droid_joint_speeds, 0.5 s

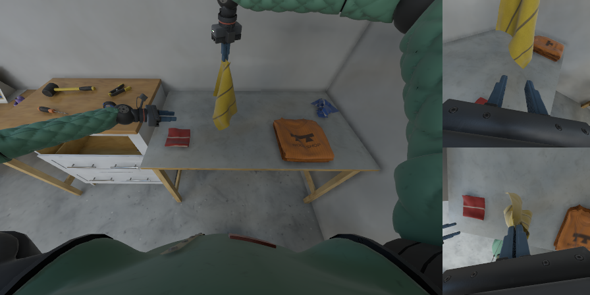R joints 108 26 -102 89 102 -82 37, 858 -13 1263, 9 4 -99, 42 -91 0, 2. L joints 62 71 -82 115 136 -21 -69, 717 249 1045, 38 -84 -38, -91 -41 0, 34. Torso joints 802. Base. Head 0 53. Camera 139 4 1552, 60 0 -80, 0 -100 0

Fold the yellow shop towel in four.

[0.00, 0.00, 0.00, 0.00, 0.00, 0.00, 0.00, 1.00, 0.00, 0.00, 0.00, 0.00, 0.00, 0.00, 0.00, 0.69, 0.000, 0.000, 0.000, 0.000, 0.00, 0.00]
